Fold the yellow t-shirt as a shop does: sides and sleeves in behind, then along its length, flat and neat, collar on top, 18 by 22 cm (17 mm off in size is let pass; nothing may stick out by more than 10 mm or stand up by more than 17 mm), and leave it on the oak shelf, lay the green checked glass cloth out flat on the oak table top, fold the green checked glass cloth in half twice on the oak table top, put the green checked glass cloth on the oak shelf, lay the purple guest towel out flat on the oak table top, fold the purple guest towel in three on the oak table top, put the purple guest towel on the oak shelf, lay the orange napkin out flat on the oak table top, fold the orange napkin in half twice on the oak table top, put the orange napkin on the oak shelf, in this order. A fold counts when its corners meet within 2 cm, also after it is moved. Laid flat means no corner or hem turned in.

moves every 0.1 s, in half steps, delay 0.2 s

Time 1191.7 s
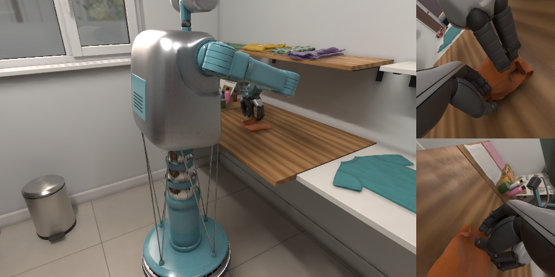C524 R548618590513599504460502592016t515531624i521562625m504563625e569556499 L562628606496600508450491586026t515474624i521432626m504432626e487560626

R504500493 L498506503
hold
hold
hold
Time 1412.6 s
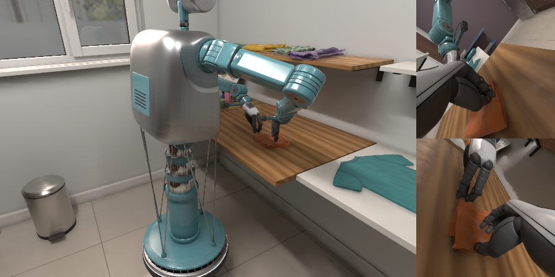C524 R571624527501599512517488598031t514524624i522570626m504570626e564543436 L553622544523596481462527588000t512453621i524452625m503448627e485570625

R473508483501526496500i499499500 L517510514492506501500m500502499e501508491
R474508485501522496500 L514510512492506501500
R479506488501520496500 L510508510493506503500
R486506492501514496500 L508506506496504502500
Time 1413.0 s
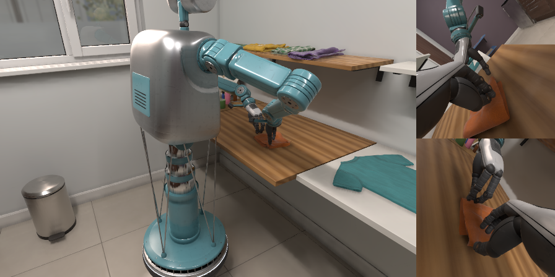C524 R565626524506599512534487593030t514524624i521570626m504569625e560546432 L556624547520594474466532588000t512453621i524452625m503448627e486570624

R492504494501508498500 L505504503497502500500
hold
R498500499
hold
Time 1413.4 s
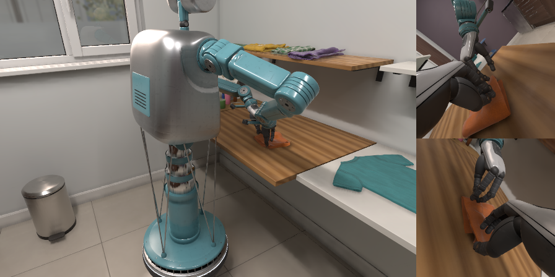C524 R563627522509599512542486589029t514524624i521569626m504569625e558547431 L557625548518594470468534588000t512453621i524452625m503448627e486572622

Lt501502500
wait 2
R500502500 L502502501
R500506500 L502506501
R500508500 L500510500
R500510500 L498514499
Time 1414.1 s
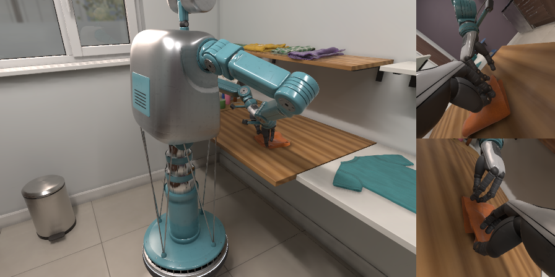C524 R563627522509599512542486590029t514524624i521569626m504569625e558547431 L557626548518594470468534588000t512454620i524452625m503448626e485573622

R500510500 L498516499m501502499
R500510500 L500516500
R500510500 L500514500
R500510500 L500512500t502494499i499505498m500505497
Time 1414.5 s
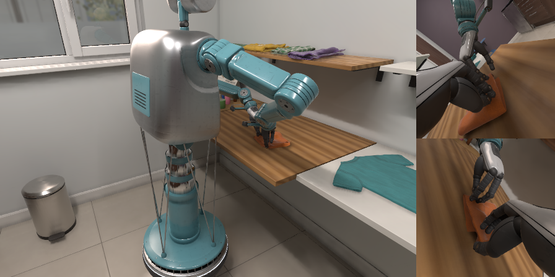C524 R563629522509599512542486590029t514524624i521569626m504569625e558549431 L557629548518594470468534588000t512454620i524452625m504448626e485574621

R500508500 L500512500t504481493i497514494m501510495
R500506500 L500510500t506470484i496521489m501514492
R500506500 L500510500t507469483i498522488m501515492
R500506500 L500508500
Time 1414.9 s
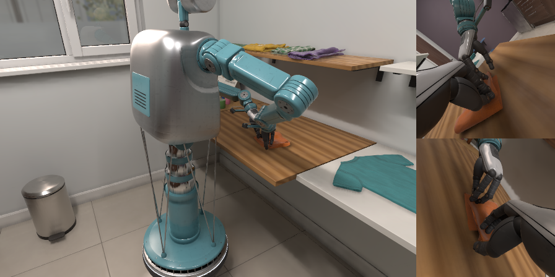C524 R563631522509599512542486590029t514524624i521569626m504569625e558550432 L557631548518594470468534588000t510452621i518454624m504448627e485576619

R500504500 L500508500i500520488m498517490
R500502500
L500506500t508471484i498520489
hold
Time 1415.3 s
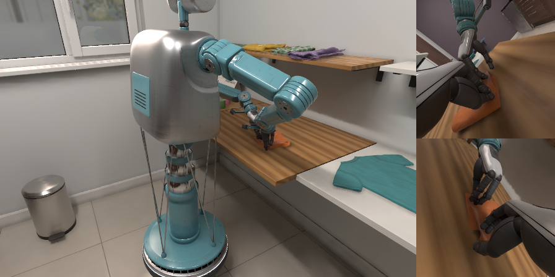C524 R563632522509599512542486590029t514524624i521569626m504569625e558551432 L557633548518594470468534588000t511450621i520457623m507446628e484577618

hold
Lt509471483
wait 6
R502500501t501504500i500494499m500495500
R504500505
R505500506i500494500m500495500
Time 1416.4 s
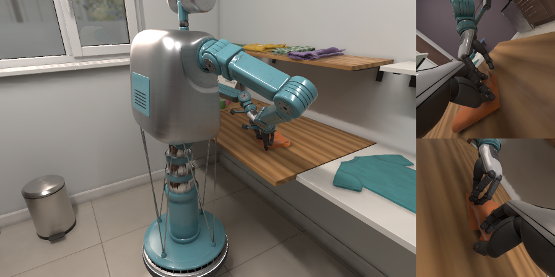C524 R563632522509599512542486590029t515524624i521569626m504569625e558551432 L557633548518594470468535588000t511450621i520457623m506446628e484577618

R503500507t500503500i500496500m500495500
R503500507t500503500i500496500m500495500 Lm499518490
R503498507i500495500m500495500
R504498505t500503500i500496500m500495500
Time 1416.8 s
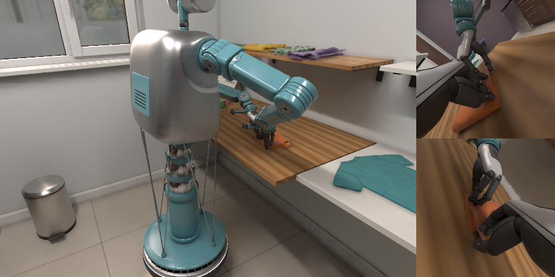C524 R563632523509599512542486590018t515529624i521562625m504562625e558551433 L557633548518594470468535588000t511450621i520457623m506446628e484577618

R504498505t500503500i500495500m500495500
R504500505t500504500i500495500m500495500 Lt509471483
R503500507t500504500i500495500m500495500
Rt500504500i500495500m500495500
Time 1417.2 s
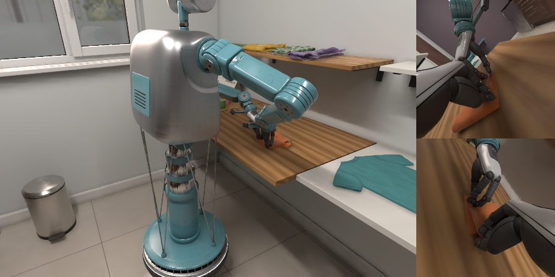C524 R564631524509599512542486590009t515532624i521556625m504556625e559552433 L557633548518594470468535588000t511450621i520458623m505446627e484577618

Rt500504501i500494500m500495500
Rt500504500i500494499m500495500
Rt500506500m500496500
Rt500508499
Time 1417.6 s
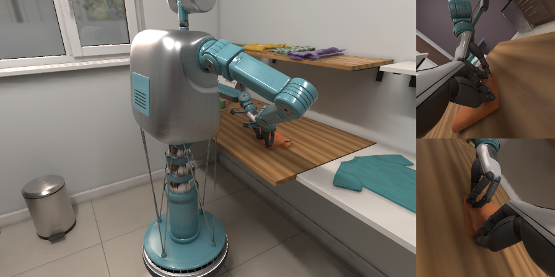C524 R564631525509599512542486590001t515535625i521552626m504550626e559552434 L557633548518594470468535588000t511450621i520458623m505446628e484577618

Rt501517495i499489496m500494497
Rt503531486i497479490m501489493
Rt505541477i496471484m502484490
Rm502485491
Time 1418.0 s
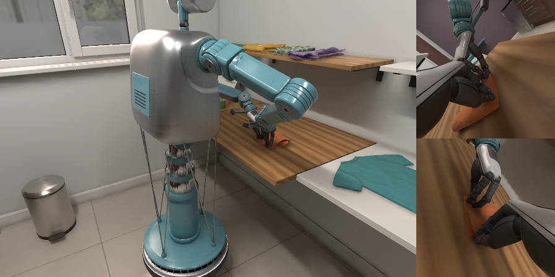C524 R564631525509599512542486590000t516537626i522551626m504549627e559552434 L557633548518594470468535588000t511450621i520458623m505446628e484577618

hold
Rt506538479
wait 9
R500500500
R500498500
R499496502
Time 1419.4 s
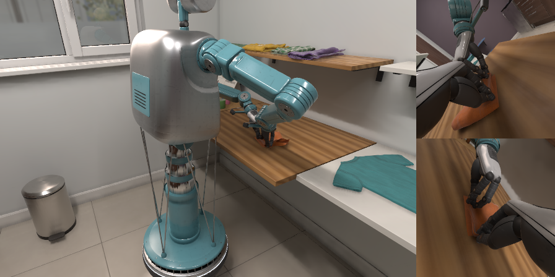C524 R564631525509599512542486589000t515539624i522550626m504547625e559552434 L557633547518594470468535588000t511450621i520458623m505446628e484577618

R498494503
R497492505
R497490505
R495488507
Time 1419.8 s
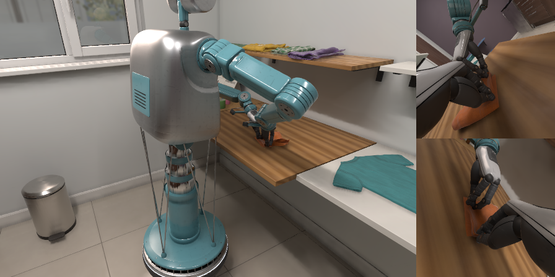C524 R564630526509599512542486589000t515539624i522550626m504547625e559552434 L557633547518594470468535588000t511450621i520458623m505446628e484577618

R494488505
R495490504
R498492503
R499494504
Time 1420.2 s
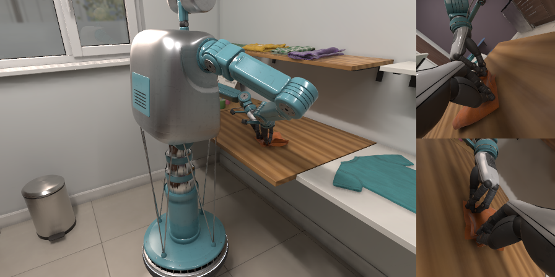C524 R563628527509599512542486590000t515539624i522550626m504547625e559552434 L557633548518594470468535588000t511450621i520458623m505446628e484577618

hold
hold
hold
hold
hold
hold
hold
hold
hold
hold
hold
hold
hold
R500500500
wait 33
R499500502
hold
R498502503
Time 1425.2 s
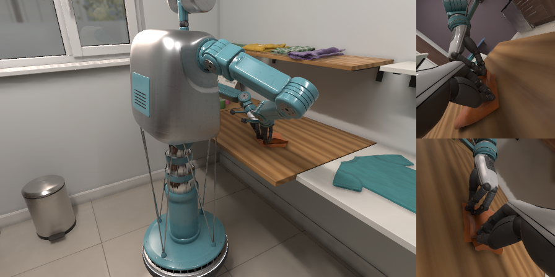C524 R562627527509599512542486590000t515539624i522550626m504547625e560552434 L557633548518594470468535588000t511450621i520458622m505446628e484577618

R497502505
R495502507
R494502508
R494502508
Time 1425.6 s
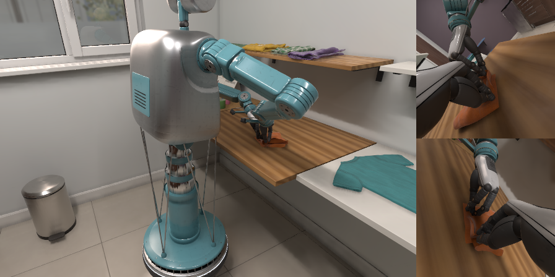C524 R562627528509599512542486590000t515539624i522550626m504547625e560553435 L557633548518594470468535588000t511450621i520458622m505446628e484577618

R494502508
R493502510
R493502510
R495504507
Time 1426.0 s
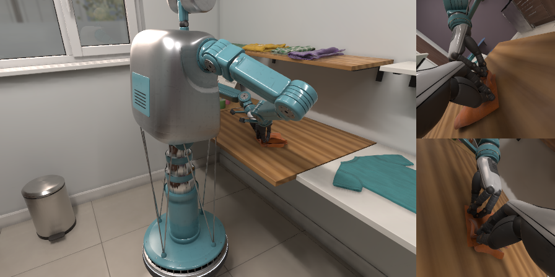C524 R560627530509599512542486590000t515539624i522550626m504547625e560555436 L557633548518594470468535588000t511450621i520458622m505446628e484577618

R497506505
R498508503
R499508502
R500510500
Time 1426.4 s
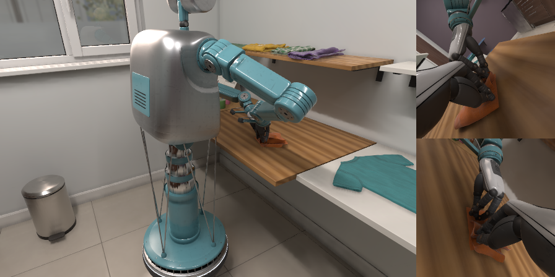C524 R559628531509599512542486590000t515539624i522550626m504547625e560556437 L557633548518594470468535588000t511450621i520458622m505446628e484577618

R500512500
R502512501e505502506
R502510501
R502508501
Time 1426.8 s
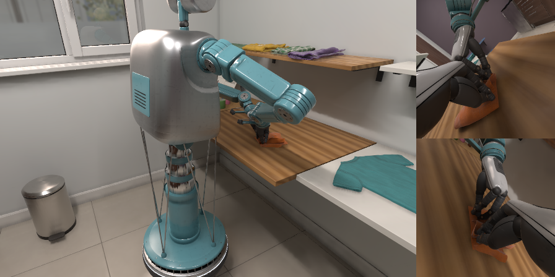C524 R559630531509599512542486590000t515539624i522550626m504547625e560558438 L557633548518594470468535588000t511450621i520458622m505446628e484577618

R500508500
R500508500
hold
R500506500
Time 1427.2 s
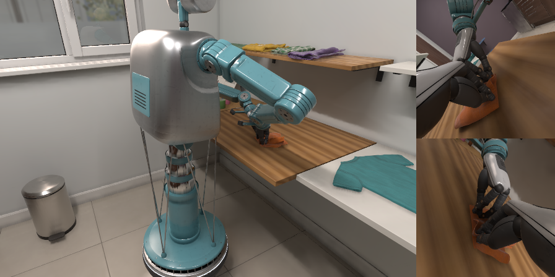C524 R559632532509599512542486590000t515539624i522550626m504547625e561558439 L557633548518594470468535588000t511450621i520458622m505446628e484577618

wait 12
L499502502
hold
L499500504
L498500506
L500500507
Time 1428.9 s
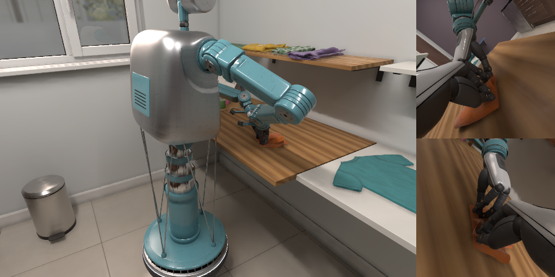C524 R559632532509599512542486590000t515539624i522550626m504547625e561558439 L557633548518594470468534588000t511450621i520458622m504446628e484577619

L500500507
L497500508
L496500509
L497500508
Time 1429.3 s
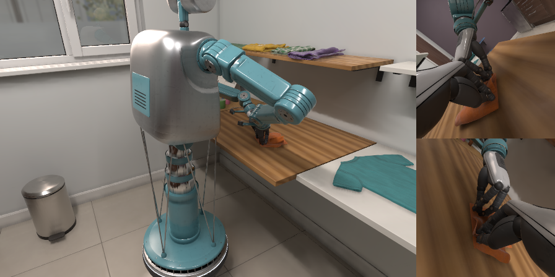C524 R559632532509599512542486590000t515539624i522550626m504547625e561558439 L557632549518594470468534588000t511450621i520458622m504446628e484577619

L497500508
L499500509
L499500509
L499502509
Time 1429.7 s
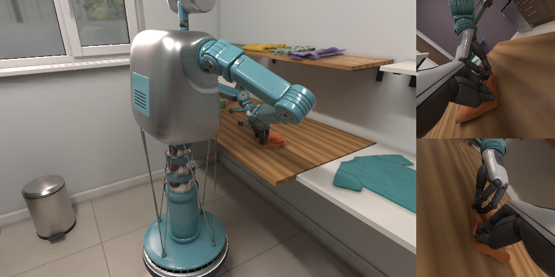C524 R559632532509599512542486590000t515539624i522550626m504547625e561558439 L556632551518594470468534588000t511450621i520458622m504446628e483577621

L497502508
L496502509e499494509
L498500510
L498500510
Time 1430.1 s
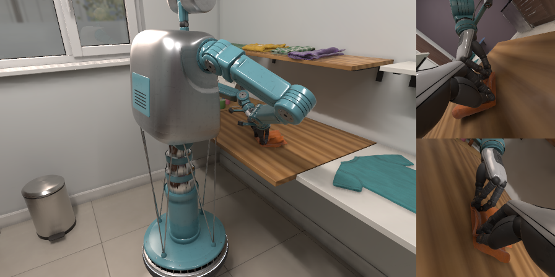C524 R559632532509599512542485590000t515539624i522550626m504547625e561558439 L555632552518594470468534588000t511449621i520458622m504446628e482577622

L497502508
L498502506
hold
L500500503
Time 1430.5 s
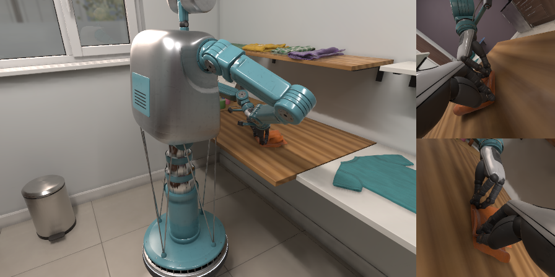C524 R559632532509599512542485590000t515539624i522550626m504547625e561558439 L555632554518594470468534588000t511449621i520459622m504446628e481576623

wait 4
L500502500
L501504498
L502504497
L502504497
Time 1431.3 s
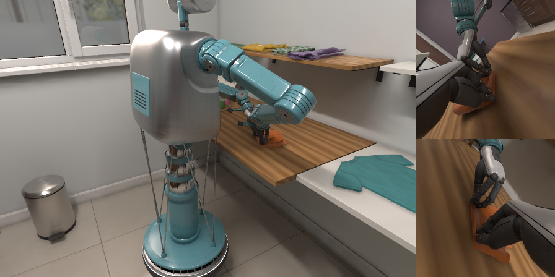C524 R559632532509599512542485590000t515539624i522550626m504547625e561558439 L555632555518594470468534588000t511449621i520459622m504446628e481576624

Li498516490
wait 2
R500502497t505534482i496476487m501489493
R498496496t503518492i499492496m500501497
R496494495t501497498i499509499m500512499
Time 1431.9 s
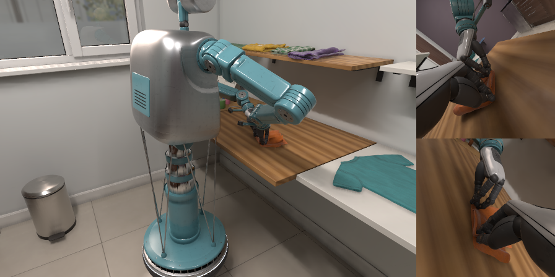C524 R559632532509599512542485590000t515539624i522550626m504547625e561558439 L555633554518594470468534588000t511449621i520459622m504446628e481576623

R497492493t500489500i499515501m500516500
R499492494t500486501i499516500m500516501
R499494494i500510500m500509501
R498496496t500496500i500503499m500503500
